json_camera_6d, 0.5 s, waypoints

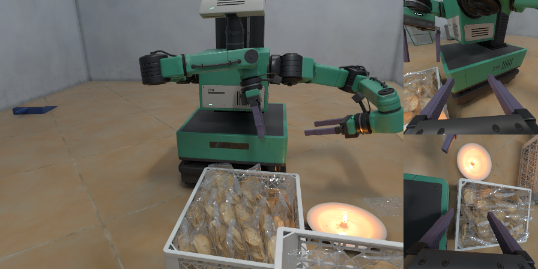R 191 -5 962, 22 97 5, -26 11 -96, 80. L 378 -22 1020, -73 9 68, 62 -34 71, 80. Camera 622, -5 -93 -36
{"right": {"position": [0.191, -0.005, 0.962], "rotation": [0.940, -0.197, -0.278, -0.261, 0.107, -0.959], "gripper": 0.080}, "left": {"position": [0.378, -0.022, 1.020], "rotation": [-0.293, -0.935, -0.198, 0.616, -0.343, 0.709], "gripper": 0.080}}

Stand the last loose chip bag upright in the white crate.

{"done": true}
